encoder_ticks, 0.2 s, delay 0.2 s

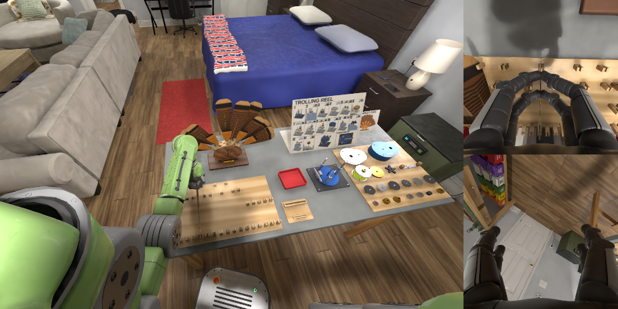R joints 80 -5 59 73 147 106 14, 180 -760 276, 11 -63 -77, 63 64 -44, 126, tips 18 -74 147, 18 74 147, -18 74 147, -18 -74 147. L joints 10 -24 84 33 41 -119 142, 461 260 71, -6 -3 -100, 37 -93 0, 0, tips 19 5 145, 18 -6 146, -18 -6 145, -18 5 145. Torso joints 819. Base. Head 12 52. Camera 106 14 803, 60 13 -79, 21 -98 0
2959,1995,2721,2877,3718,3250,2204,126,18,-74,147,18,74,147,-18,74,147,-18,-74,147,2163,1776,2999,2427,2520,689,3668,0,19,5,145,18,-6,146,-18,-6,145,-18,5,145,819,0,0,2048,2184,2639

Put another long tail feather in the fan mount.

2960,1995,2721,2877,3718,3250,2204,126,18,-74,147,18,74,147,-18,74,147,-18,-74,147,2163,1771,3026,2422,2534,664,3683,0,19,-26,123,18,38,109,-18,36,110,-18,-38,109,819,0,0,2048,2183,2639
